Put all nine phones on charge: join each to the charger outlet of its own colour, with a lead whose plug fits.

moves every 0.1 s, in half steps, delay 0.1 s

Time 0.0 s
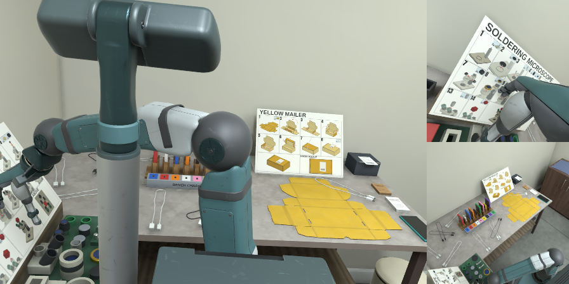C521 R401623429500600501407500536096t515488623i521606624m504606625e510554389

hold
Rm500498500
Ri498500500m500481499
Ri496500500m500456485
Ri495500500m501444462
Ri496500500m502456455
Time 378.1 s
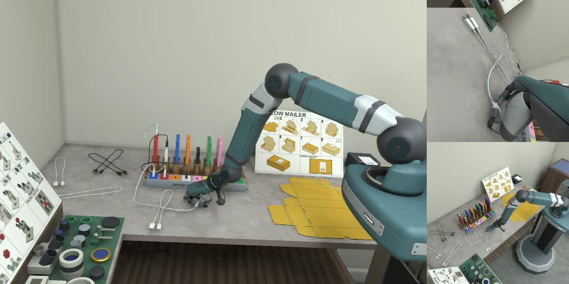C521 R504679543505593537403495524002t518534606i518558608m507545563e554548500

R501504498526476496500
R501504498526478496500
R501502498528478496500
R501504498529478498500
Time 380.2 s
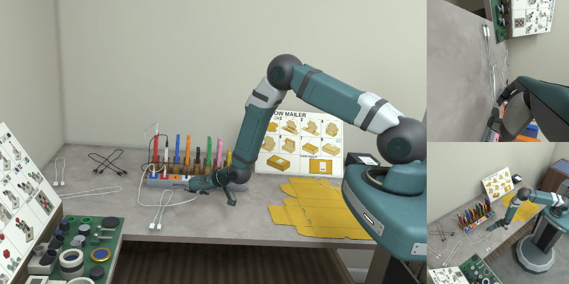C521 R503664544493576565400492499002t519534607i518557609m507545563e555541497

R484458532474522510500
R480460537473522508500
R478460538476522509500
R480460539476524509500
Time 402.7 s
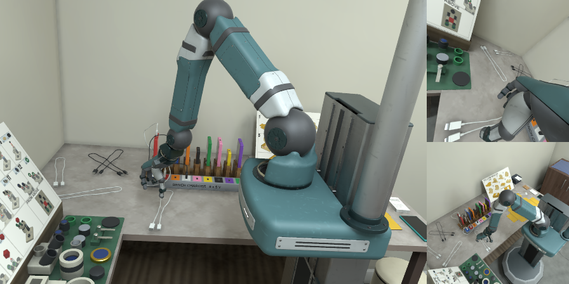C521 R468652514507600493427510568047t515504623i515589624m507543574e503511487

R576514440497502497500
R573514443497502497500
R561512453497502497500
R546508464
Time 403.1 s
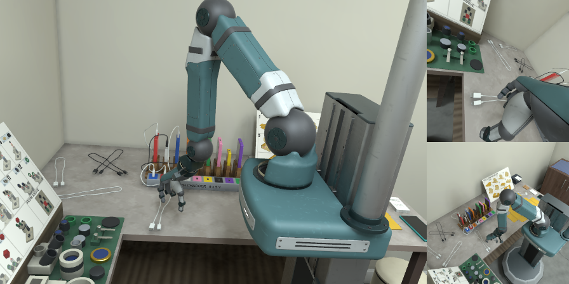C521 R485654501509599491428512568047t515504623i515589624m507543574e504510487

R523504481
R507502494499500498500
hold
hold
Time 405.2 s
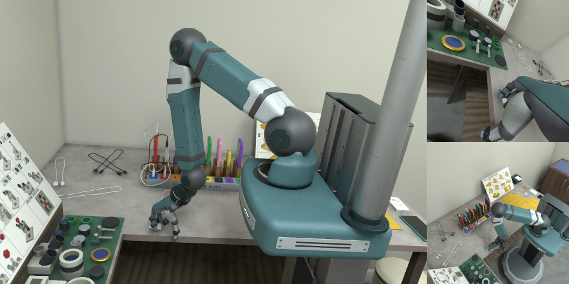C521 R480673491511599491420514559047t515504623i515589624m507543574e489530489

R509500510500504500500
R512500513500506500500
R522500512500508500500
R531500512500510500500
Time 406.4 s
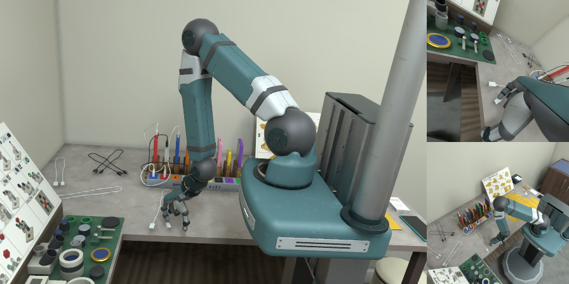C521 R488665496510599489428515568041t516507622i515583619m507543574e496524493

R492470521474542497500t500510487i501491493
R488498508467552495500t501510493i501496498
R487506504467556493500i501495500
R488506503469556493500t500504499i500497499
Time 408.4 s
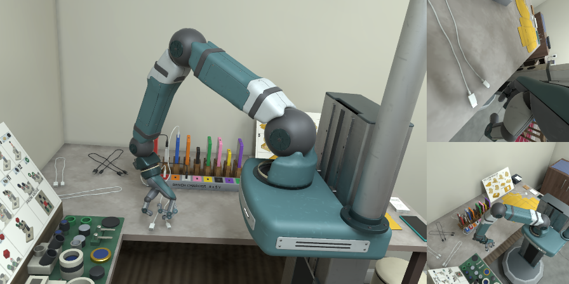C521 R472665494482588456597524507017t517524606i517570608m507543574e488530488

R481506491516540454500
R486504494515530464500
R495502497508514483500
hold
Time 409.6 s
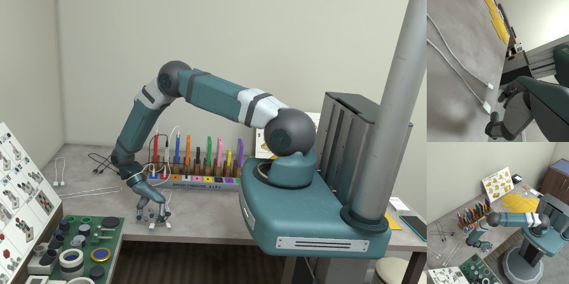C521 R468673500499592462598494483014t517527606i517568607m506543574e482551491

R501524502500500500500t500499500
R498518501t500497501m500500501
R500512500i500501501
R500506500
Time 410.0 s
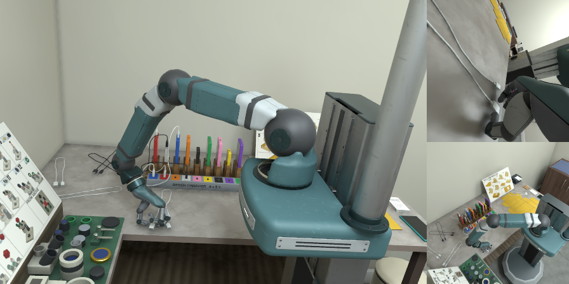C521 R468678501499592461599495484014t517526606i517568607m506543574e482557492

hold
hold
Rt500505500i500495500
hold
Ri500495500
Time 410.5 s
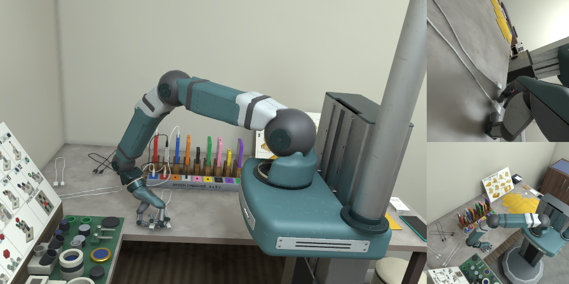C521 R468678501498592461599495484012t517528606i517566608m506543574e482558492

Ri500495500
Rt500501500i500495500
Rt500502500i500495500
Rt500503500i501494500
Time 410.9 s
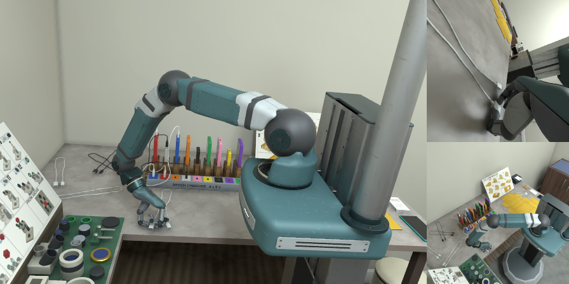C521 R468678501498592461599495484006t517531607i518560608m506543574e482558492

Rt501502499i501497498
Rt501508495i502491494m500500497
Rt502514492i503486490
Rt501515492i503485490m500500497
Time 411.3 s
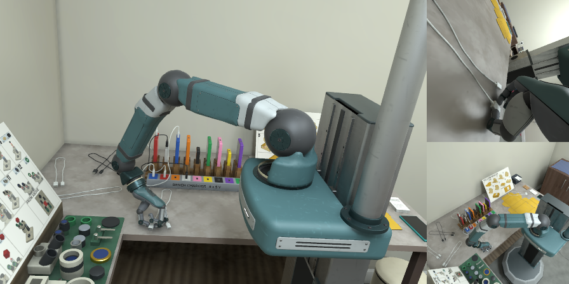C521 R468678501498592461599495484004t518532606i518559608m506543573e482558492

Rt501517492i503483490m500500497
Rt501517491m500500497
Rm500500497
Ri503483489m500500497
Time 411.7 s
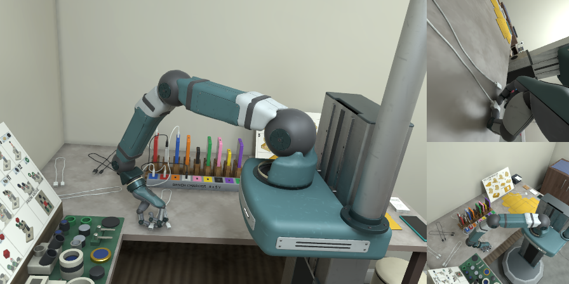C521 R468678501498592461598495484003t518533606i519559609m506543569e482558492

R500502500498498501500
R501502502490492503500m500500497
R501502502480486504500
R501502502473482502500
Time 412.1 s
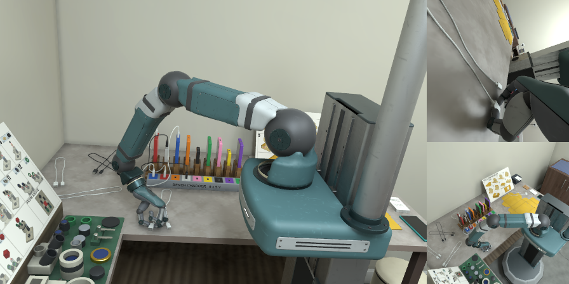C521 R468678501499590456599495488003t518533607i518559609m506543566e482559493

R499502502473482502500m500501498
R499502502473484502500
R501502502471484500500
R501502502471486500500
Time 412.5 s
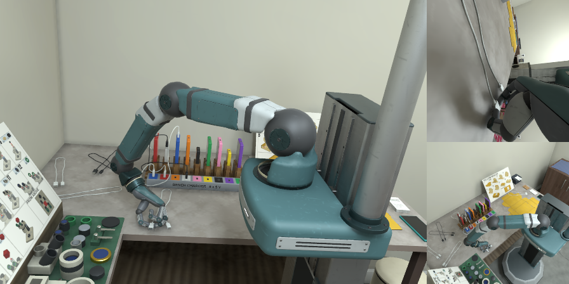C521 R468678500504579439600496502004t518533607i518559609m506544564e483566494

R501502502471486500500
R501502502470488498500
R499502502472490498500
R500502500483494499500
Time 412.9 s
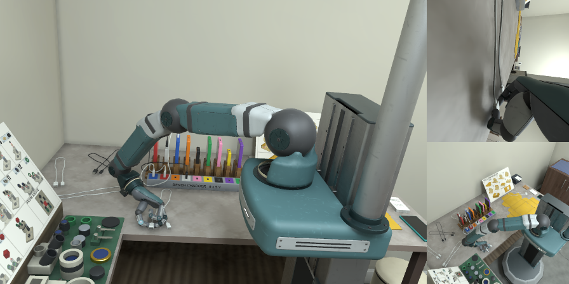C521 R468677500512564424599497512004t518533607i518559609m506544564e484578495

hold
R502500499498500499500
hold
hold
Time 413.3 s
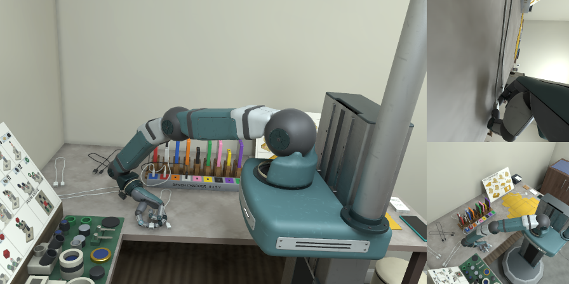C521 R468677500513560421599497514004t518533607i518559609m506544564e485584494

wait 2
Rt502519488i504480486m500501499
Rt503525483i506475480
R500494500502500501500t503526483
R500486500504502501500t504527482i506474479
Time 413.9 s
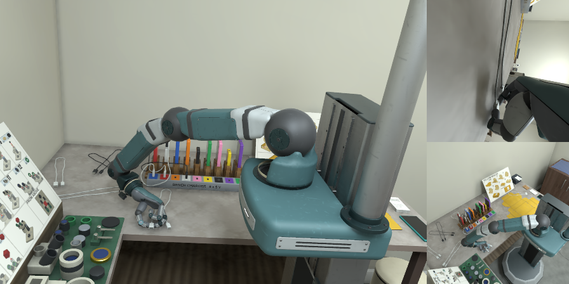C521 R468677500513560421599497514004t518533607i519559609m506545563e485584494

R500464500513504500500
R500444500518506503500
R504428507509500516500t503527481
R510422514498492528500
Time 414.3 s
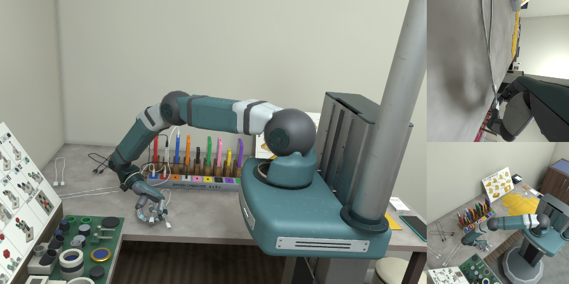C521 R468670500510567426599497511004t519533607i518559609m506545563e484569495

R511420517493488533500
R511420516493486533500
R513422515495486533500
R511428516495484533500
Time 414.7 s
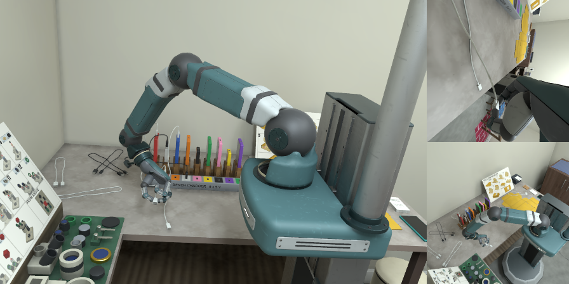C521 R470653504500565424596521518004t519533607i518559609m506545563e489544497

R511436516496482530500
R509442516498482530500
R509444516500480529500
R509446516500480529500
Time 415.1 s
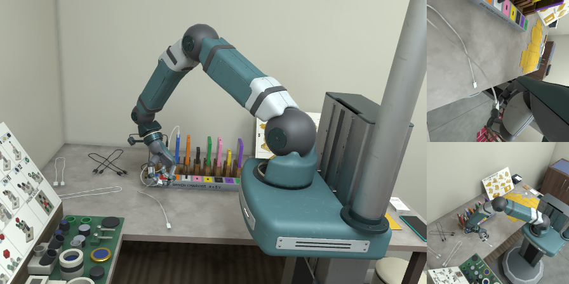C521 R473638507494563423585544529004t519533607i518559609m506545563e497525495

R509446518502478529500
R509444516502478529500
R509444516504476526500
R511446516505476526500
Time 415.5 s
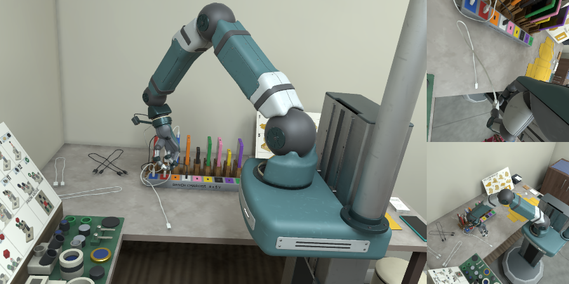C521 R475626511492563422567561542004t519533607i518559609m506545563e506512491

R511446516507476525500
R511444516509474524500
R509444516509472522500
R508446514511472522500
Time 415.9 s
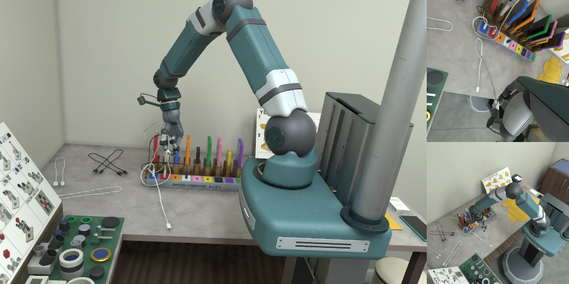C521 R478614515494565425545569556004t519533607i518559609m506545563e515501485

R510446514512472519500
R510444514512472519500
R511444516513472517500
R510442514513472517500
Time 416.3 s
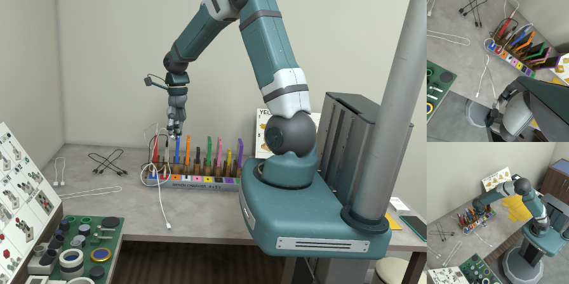C521 R480602518499571430520569570004t519533607i518559609m506545563e523493478

R508440514515472514500
R508440514515470514500
R508440514517470514500
R508440514518470511500
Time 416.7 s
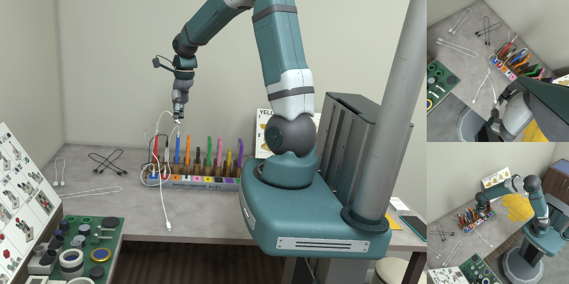C521 R482590522505579439496561579004t519533607i518559609m506545563e531487470

R508440512518472511500
R508440512519472509500
R510440512519470509500
R510440512521470506500
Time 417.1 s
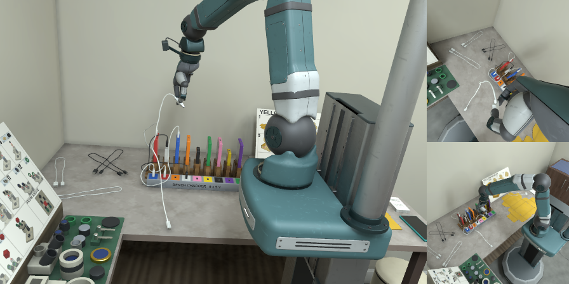C521 R484577525510587452473548583004t519533607i518559609m506545563e539484461

R510440512521472506500
R510442512523472506500
R510442512522472504500
R510442512523472501500
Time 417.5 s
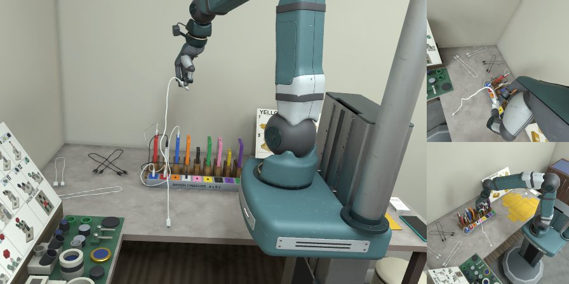C521 R487564529514594470452533581004t519533607i518559609m506545563e545482452

R510442512523474501500
R509446510523476501500t501527481i506474479
R506466507515484500500
hold
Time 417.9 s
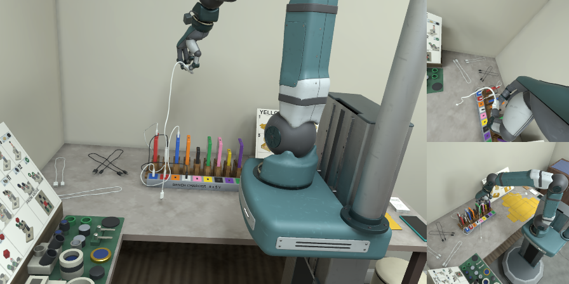C521 R489551532517598491436518575004t519533607i518559609m506545563e550481445

hold
hold
hold
hold
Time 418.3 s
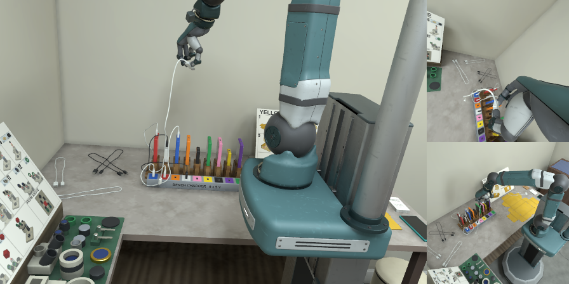C521 R489550532517598493434517573004t516533607i519559609m506545563e551481444

R500500500
hold
hold
hold
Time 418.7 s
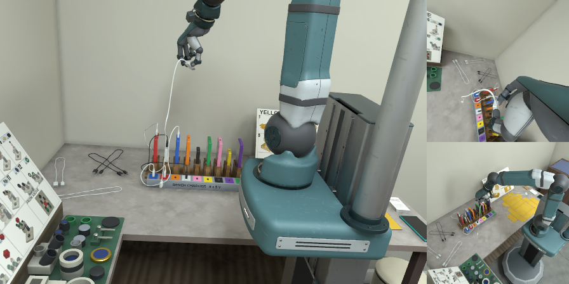C521 R489550532517598493434517573004t516533607i519559609m506545563e551481444

hold
hold
hold
hold
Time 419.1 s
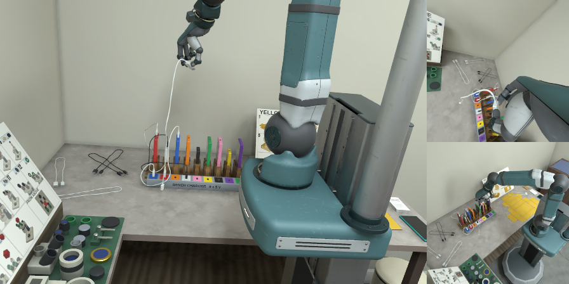C521 R489550532517598493434517573004t516533607i519559609m506545563e551481444

hold
hold
hold
hold
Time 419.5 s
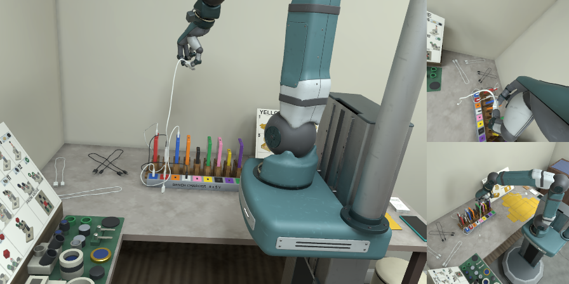C521 R489550532517598493434517573004t516533607i519559609m506545563e551481444

hold
hold
hold
hold
